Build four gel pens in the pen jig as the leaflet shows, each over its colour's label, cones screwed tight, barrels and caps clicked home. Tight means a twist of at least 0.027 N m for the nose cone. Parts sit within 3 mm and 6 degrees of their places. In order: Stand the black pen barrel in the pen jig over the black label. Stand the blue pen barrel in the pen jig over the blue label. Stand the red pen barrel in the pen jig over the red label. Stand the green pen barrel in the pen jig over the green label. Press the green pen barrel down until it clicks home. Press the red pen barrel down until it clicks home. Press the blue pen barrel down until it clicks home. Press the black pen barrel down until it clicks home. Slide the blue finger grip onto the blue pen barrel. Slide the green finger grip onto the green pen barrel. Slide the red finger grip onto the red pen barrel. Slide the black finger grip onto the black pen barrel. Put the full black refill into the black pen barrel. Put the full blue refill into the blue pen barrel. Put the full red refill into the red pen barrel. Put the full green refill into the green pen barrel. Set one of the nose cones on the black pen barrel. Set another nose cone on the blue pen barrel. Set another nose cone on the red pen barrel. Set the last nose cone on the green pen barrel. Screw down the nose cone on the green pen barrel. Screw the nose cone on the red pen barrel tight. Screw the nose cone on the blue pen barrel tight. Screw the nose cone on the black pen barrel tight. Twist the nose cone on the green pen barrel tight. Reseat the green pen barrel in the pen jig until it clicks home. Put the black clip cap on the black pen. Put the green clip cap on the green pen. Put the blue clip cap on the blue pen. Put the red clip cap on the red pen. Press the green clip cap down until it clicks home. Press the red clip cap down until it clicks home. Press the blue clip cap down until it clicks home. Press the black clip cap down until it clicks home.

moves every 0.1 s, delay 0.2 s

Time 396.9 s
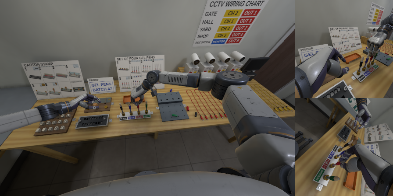C549 R484634351500600500400500502001t512540624i524554625m507558626r490543556l478542551e580561322 L424625342572568511486530406010t515471624i515436625m507456574r490460566l479461560e360558250 E493549

R500500501500525500500e487462501
R500500500500525500500i499495498
R500500499499526500500t506513496i498493498m500494497
R499500499500528500500
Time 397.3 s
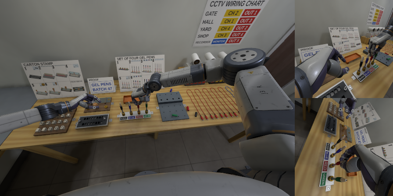C549 R485634351500600500407500537001t513539624i524557625m506554625r490543556l478542551e576546322 L424625342572568511486530406010t515471624i515436625m507456574r490460566l479461560e361558250 E493549

R499500500500529501500t503514495i498494498
R499500501500533501500t503516494i498492497e495518503
R499500500500543500500t504518493m500493496
R498500500500552499500t506518493i498491496m499492496e472516507
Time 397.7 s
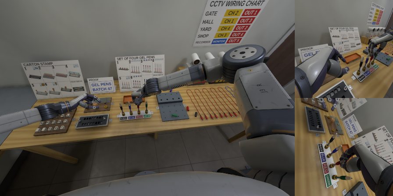C549 R485634350500600500428500569001t512540624i524557626m506555625r490543556l478542551e576551322 L424625342572568511486530406010t515471624i515436625m507456574r490460566l479461560e361558249 E493549

R498500500500557500500
R498499501500558500500t509516494i497490496m500495498e454513506
R499499501500558499500t511515494i497490496m500499500
R499499501500558499500t509515494i498492497m500497498e451514501
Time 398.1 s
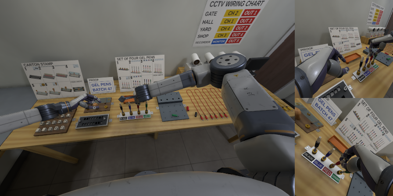C549 R484634350499600500492500600000t508543623i524556625m505549622r490543556l478542551e563558325 L424625342572568511486530406010t515471624i515436625m507456574r490460566l479461560e361558250 E493549

R498500499500558499500
R497499499499551499500t508514495i498492497m500494497
R497499499499530499500
R497500500499512500500
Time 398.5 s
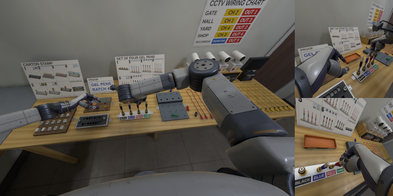C549 R484633351499600501566500575000t509544622i524554625m506554624r490543556l478542551e546563325 L424624342572568511486530406010t515471624i515436625m507456574r490460566l479461560e360557249 E493549

R497500500499502500500
hold
hold
R497500500t507509497i499496499m500495497r500500501l500500501
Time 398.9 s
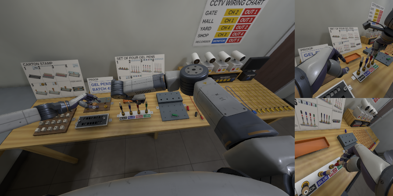C549 R484633351500600501578500562000t509545622i523554624m506554625r490543556l478542551e543565325 L424624342572568511486530406010t515471624i515436625m507456574r490460566l479461560e360557249 E493549

Rt507497500i500503500m500502499r500500503
Rt506486502i501509501m500509500r500499506l501498504
Rt506483503i501510501m500510501r500498508l501498507
Rt507483503i500508501l501498506
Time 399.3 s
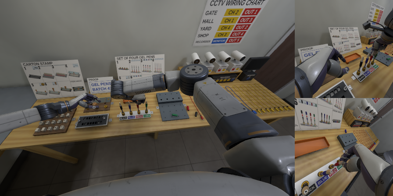C549 R484633350500600501578499562000t509545622i523555625m506556625r490543557l478542552e544565325 L424624342572568511486530406010t515471624i515436625m507456574r490460566l479461560e360557249 E493549

Rr500498503
Rt501498500r500500502l500500502
Rt499501500r500500501
hold
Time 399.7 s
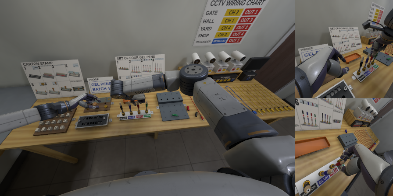C549 R484633350500600500578500563024t516527625i523566626m506566625r490540565l479539559e544565324 L424624342572568511486530406010t515471624i515436625m507456574r490460566l479461560e361557249 E493549

hold
R500484500t500502500i500498500m500498500
R500469500500499500500t500505499i500497499m500498499
R498470500500493500500t500501500i500498500m500499500
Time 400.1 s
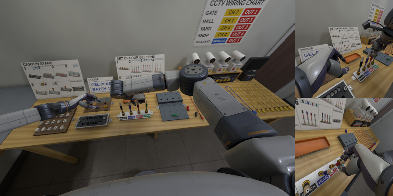C549 R484633350500600500578500563023t515528625i523566626m506566625r490541566l478539560e543565324 L424624342572568511486530406010t515471624i515436625m507456574r490460566l479461560e361557249 E493549

R497484499500487500500
R497495499500483500500t500499500
R497498500500481500500e511491502
R498499500500480500500
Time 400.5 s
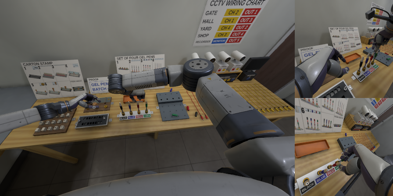C549 R483623350500600500572500569019t515530624i523563626m506564625r490541566l478539560e546559325 L424624342572568511486530406010t515471624i515436625m507456574r490460566l479461560e361557249 E493549

R498499500500479500500
R497500500500479500500
R497500500500480500500
R497500500500480500500e513493500
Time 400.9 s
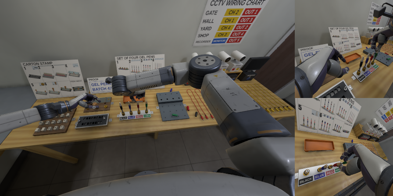C549 R482623350500600500547500588019t515530624i523563626m507564625r490541566l478539560e552556326 L424624342572568511486530406010t515471624i515436625m507456574r490460566l479461560e361557249 E493549

R497500500500480500500
R497500500500480500500
R497500499500480500500
R497500500500480501500
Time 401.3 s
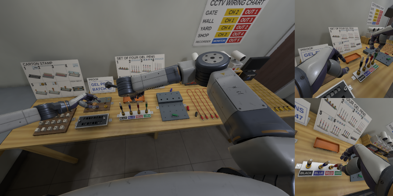C549 R481622350500600500520500598019t515530624i523563626m507564625r490541566l478539560e557554325 L424624342572568511486530406010t515471624i515436625m507456574r490460566l479461560e361557249 E493549

R497500500500480501500e515496499
R498500500500480500500
R498500499500480500500
R499501500500481500500
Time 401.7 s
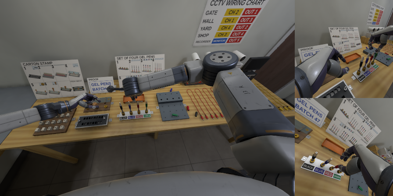C549 R480623350500600500495500600019t515530624i523563626m507564625r490541566l478539560e562553325 L424624342572568511487530406010t515471624i515436625m507456574r490460566l479461560e361557249 E493549

R498500500500480501500
R498500500500480501500e514495497
R498500500500480500500
R498499500500480500500
